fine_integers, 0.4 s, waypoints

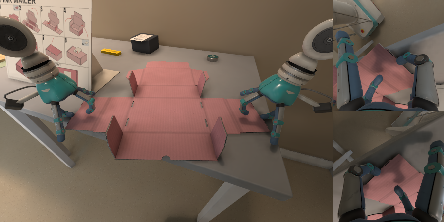R 449 -239 812, -1 24 -97, -2 97 24, 44, tips 0 -31 114, 96 0 109, 0 27 111, -96 0 109. L 433 268 812, 0 -22 -97, -3 97 -22, 44, tips 0 31 113, 94 0 111, 0 -27 111, -94 0 111. Base. Head 2 44. Camera 159 4 1098, 72 3 -69, 4 -100 0
44880,-23856,81205,353,-31128,-3811,4405,0,-3057,11373,9569,0,10878,0,2689,11142,-9568,0,10879,43325,26817,81196,481,-31184,3519,4400,0,3066,11334,9383,0,11068,0,-2673,11086,-9381,0,11069,0,0,0,431,7596

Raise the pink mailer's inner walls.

44873,-23049,83498,384,-31124,-3936,2935,0,-2435,11163,9650,0,10914,0,2704,11104,-9649,0,10915,43386,25944,83459,474,-31167,3639,2936,0,2375,11038,9674,0,10787,0,-2700,11098,-9674,0,10787,19,0,1,431,7596
